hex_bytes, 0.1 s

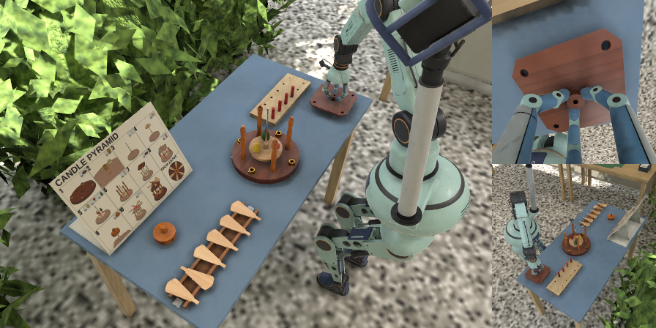R 379 1133 1349, 0 100 1, 98 0 22, 21, tips 0 -16 146, 17 10 146, -16 10 147. Base. Camera 1186, 1 76 65, 100 -1 0

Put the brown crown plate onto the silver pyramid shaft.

7F17F07BE8017FF7D5F58800800800800800800800800800800800800
